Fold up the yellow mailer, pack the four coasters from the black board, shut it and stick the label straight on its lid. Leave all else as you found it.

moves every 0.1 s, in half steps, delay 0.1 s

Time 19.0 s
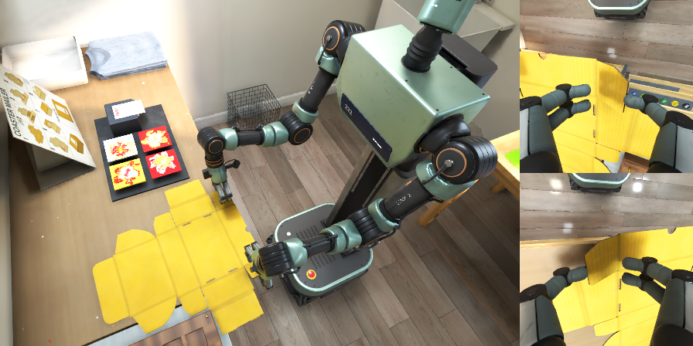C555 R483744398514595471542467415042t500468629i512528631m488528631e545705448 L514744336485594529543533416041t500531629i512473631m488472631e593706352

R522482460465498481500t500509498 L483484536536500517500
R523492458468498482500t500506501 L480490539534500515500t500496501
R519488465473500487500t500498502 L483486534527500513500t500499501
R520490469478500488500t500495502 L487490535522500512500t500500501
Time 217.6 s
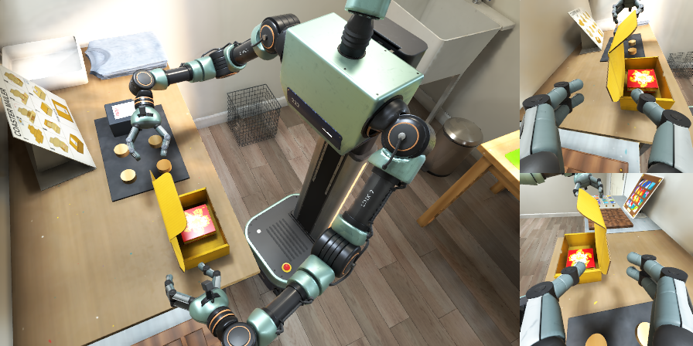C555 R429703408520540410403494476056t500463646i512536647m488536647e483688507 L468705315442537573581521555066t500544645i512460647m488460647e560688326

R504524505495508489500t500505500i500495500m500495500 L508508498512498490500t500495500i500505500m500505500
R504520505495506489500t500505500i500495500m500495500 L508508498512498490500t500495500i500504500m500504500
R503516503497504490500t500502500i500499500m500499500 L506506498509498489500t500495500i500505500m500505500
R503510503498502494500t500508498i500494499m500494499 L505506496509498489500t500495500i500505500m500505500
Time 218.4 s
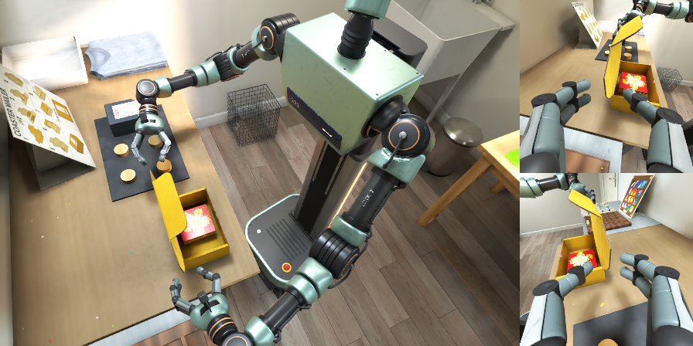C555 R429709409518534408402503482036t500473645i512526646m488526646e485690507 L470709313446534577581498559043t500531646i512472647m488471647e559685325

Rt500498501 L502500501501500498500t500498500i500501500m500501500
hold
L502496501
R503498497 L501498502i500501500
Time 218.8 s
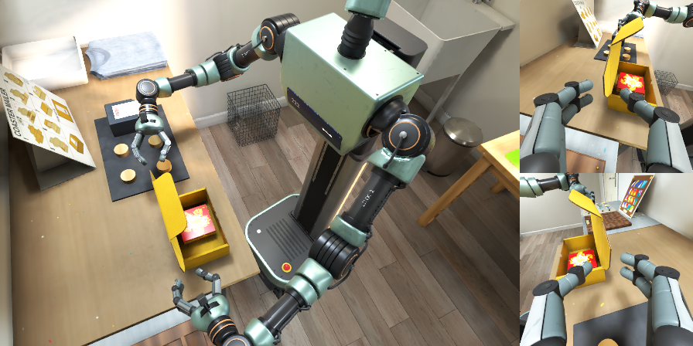C555 R429709409518534408402503482040t500471646i512528646m488528646e485690507 L470709314446534577581497559039t500529645i512473647m488472647e558685324

R505504482t500504499i500497500m500497500 L492504515t500496499i500503499m500503499
R509510466t500504500 L481510528t500497500i500504500m500503500
R510512457t500503499i500498500m500498500 L477514536i500502500
R509512460t500508498i500494499m500494499 L477514536t500493498i500506499m500506499
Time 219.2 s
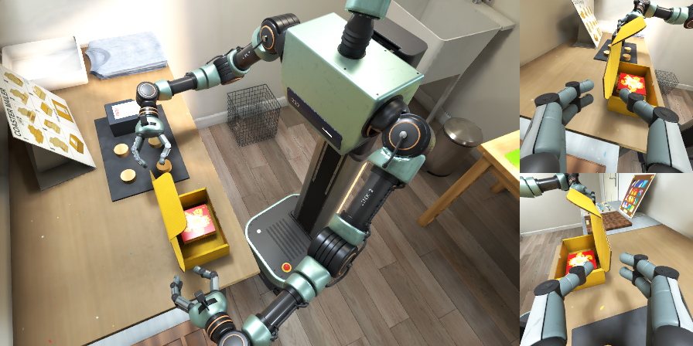C555 R430711405518534408402503482034t500474645i512526646m488526646e486694501 L467711317446534577581497558034t500526645i512476646m488475646e557686327

R509510466501500502500t500501500i500499500m500499500 L482510530499500502500t500498500i500501500m500501500
R509508472t500504499i500497499m500497499 L486508525t500495499i500504499m500503499
R507506475t500500502i500498501m500498501 L490508522t500499501i500502501m500502501
R506506479t500503501i500497501m500496501 L491506519t500497501i500504501m500504501
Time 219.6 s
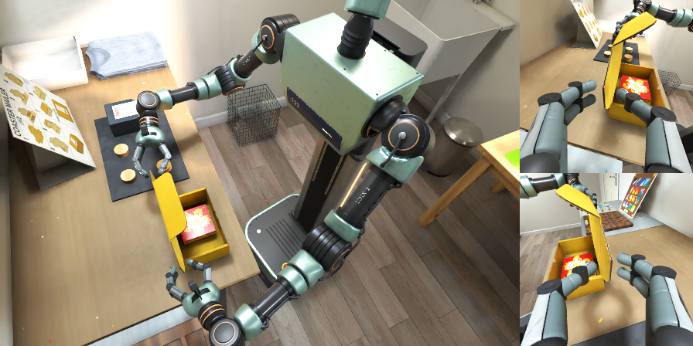C555 R431713397518534408402502482027t500479644i512522646m488522646e488698494 L463713323446534577581498558026t500521645i512479646m488478646e555688331

R504504486t500503501i500497501 L493502512t500497501i500504501
Rt500504500i500495500m500495500 Lt500496500i500504500m500505500
Rt500503499i500497499m500497499 L502498501t500496499i500504499m500504499
Rt500508497i500494498m500493498 Lt500498500i500501500m500503500
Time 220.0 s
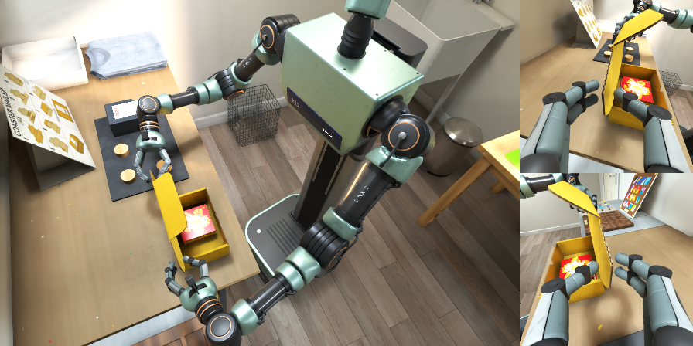C555 R431714395518534408402503482019t500482645i512518647m488518647e488699492 L462714325446534577581498558018t500518645i512484647m488483647e554688332

Rt500502499i500498499m500498499 Lt500496499i500504499m500503499
Rt500505499i500496499m500496499 Lt500498500i500503500m500503500
Rt500497502i500502501m500502501 Lt500498499i500503499m500502499
Rt500503500i500497500m500497500 Lt500493497i500506498m500506498
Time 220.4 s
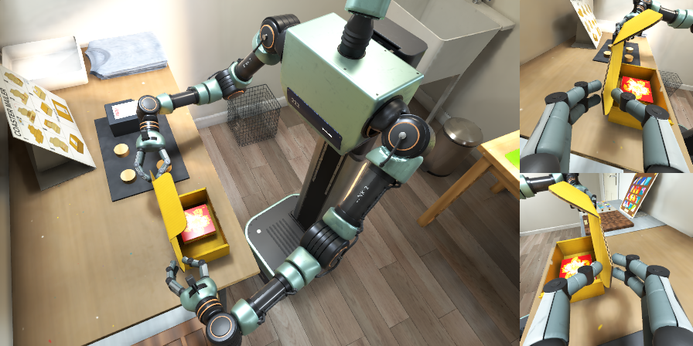C555 R432714395518534408402502482011t500486644i512515645m488514646e488699492 L462714325446534577581498558012t500515645i512487646m488486646e554688332

Rt500499501i500499501m500499501 Lt500499500i500501500m500501500
Rt500503499i500498499m500498499 Lt500496499i500503499m500503499
Rt500509497i500494498m500493498 Lt500503502i500497501m500498501
Rt500500501i500500501m500499500 Lt500500501i500501500m500501500
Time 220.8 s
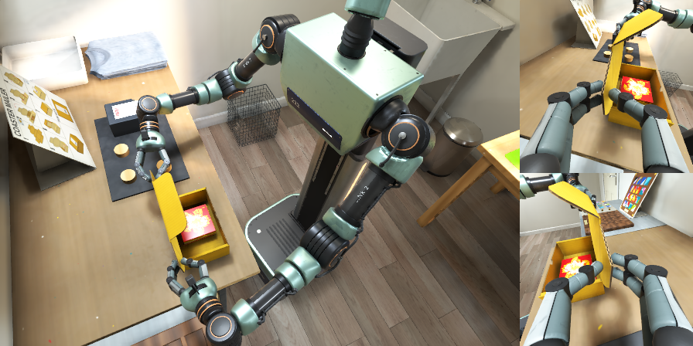C555 R431714395518534408402502482009t500487644i512513645m488513646e488699492 L462714325446534577581498558006t500511644i512489645m488488645e554688332

Rt500503499i500497499m500497499 Lt500501502i500500501m500500501
Rt500496502i500503501m500503501 Lt500498500i500502500m500501500
Rt500504498i500497499m500497499 Lt500491496i500507498m500506498
Rt500509496i500493498m500493498 Lt500499499i500501500m500501500
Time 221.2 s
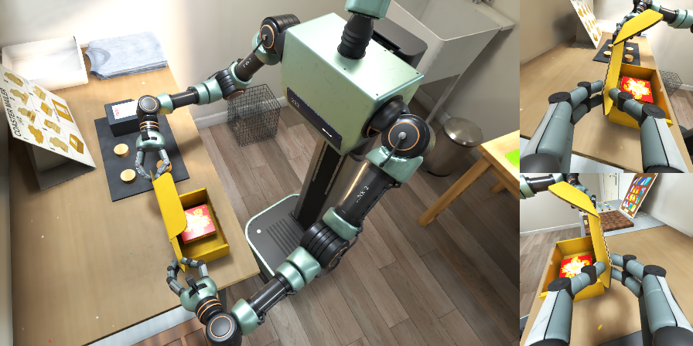C555 R431714395518534408402502482005t500490644i512512645m488511645e488699492 L462714325446534577581498558003t500510644i512491646m488490645e554688332

Rt500512495i500491497m500491497 Lt500496498i500503499m500503499
Rt500509496
Rt500508497i500495498 Lt500496499
Rt500509496i500494498m500492497 Lt500495498i500505498m500504499
Rt500511495i500492497m500491496 Lt500490496i500509496m500508497
R505498503500502500500m500490496 L504498501500498500500t500488494i500510495m500509496
R516498506500510500500t500512495i500491497 L514498506500490500500t500488494i500511495m500509496
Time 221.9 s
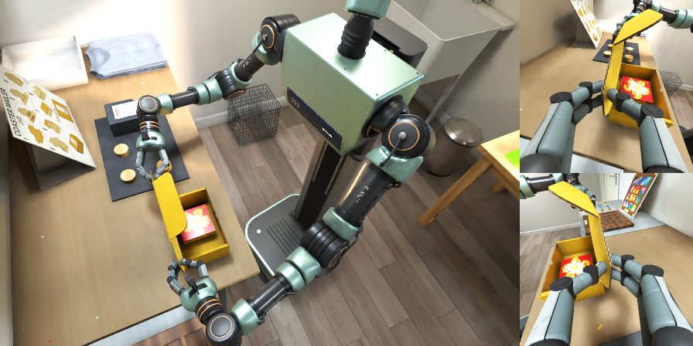C555 R432714395518534408402502482000t500493643i512509645m488509645e488699493 L462714325445534576581498559000t500507643i512492645m488492645e555688332

R530498510501520502500 L527496513500480500500
R541498511501528502500i500491496m500489495 L538498522499472502500
R546500509499532502500 L539498526499470502500i500510496m500510496
R549502504498534501500 L536500531501468502500i500509496
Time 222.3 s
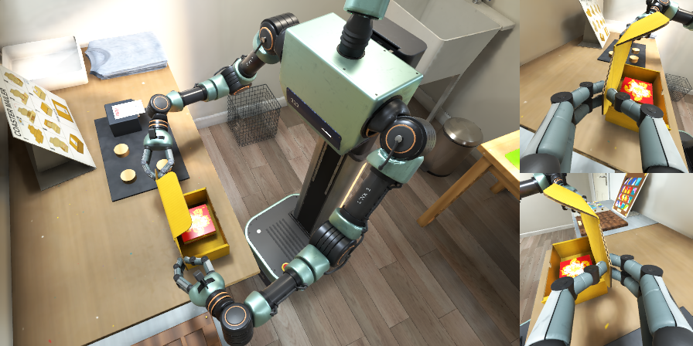C555 R437714397503535406400502497000t500494643i512508645m488510645e498699504 L467714328434535567571499570000t500507643i512493645m488491645e569700339

R548502499500536500500 L531502535502464499500
R548504492499540496500 L526504540506460498500
R544504487498540492500 L519504542508458498500
R537504483496540487500 L509504539513460494500
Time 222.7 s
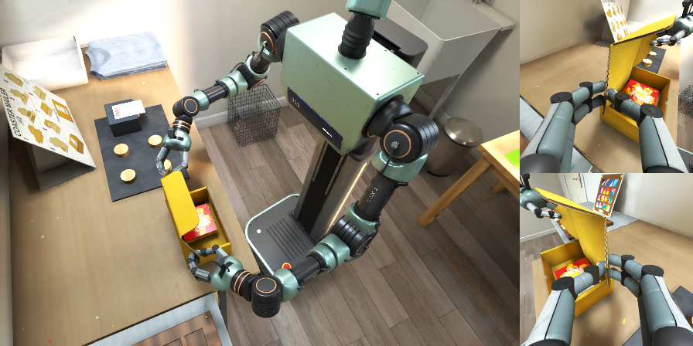C555 R445714397479534408403502523000t500494644i512509645m488509645e515702507 L473714333419535548550497586000t500507643i512492645m488492645e585709353

R529504479494540481500 L502504537519462492500
R523504479492538479500 L498502536521464494500
R520504477491534478500 L496502535523466493500
R516504477489528476500t500513492i500491497m500489496 L490502530525472493500
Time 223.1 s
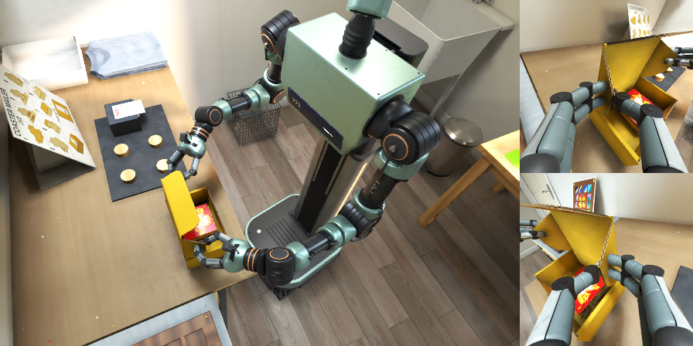C555 R450714393459534415414515548000t500492645i512509644m488509645e535708493 L474714340410534529525485596000t500509644i512493644m488492645e589712369

R516506477488524474500 L491504528527476492500
R526518488489514478500 L505516526523486493500t500485492i500508497m500509496
R536532502493506483500 L520530525517494495500
R540542509495500489500 L530542525
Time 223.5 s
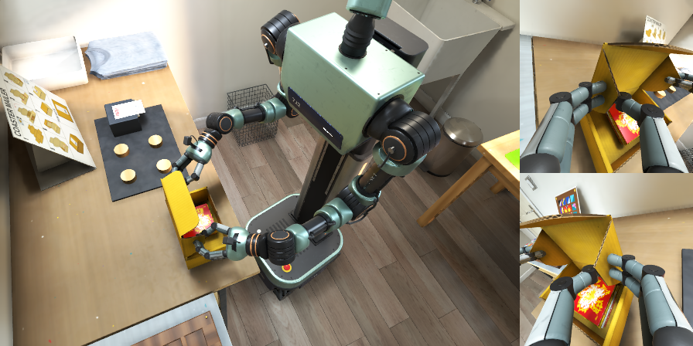C555 R453715391450533420425530559003t500491645i512510645m488512646e549707482 L474716344408534519509470595003t500510645i512491644m488489646e591712380

R540550509 L531548522508502498500i500511496m500513495
R534554509 L526552517
R527554507 L520554513503504497500
R521554506 L514552511503504497500
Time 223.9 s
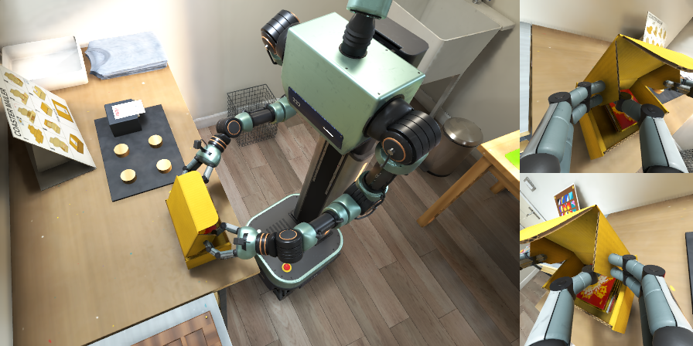C555 R461725394450533420426532560004t500491644i512511645m488513647e556704484 L482725347408533519508468594004t500510644i512490645m488487646e599711383

R513546502 L507546508
R508534500 L502534506
hold
hold
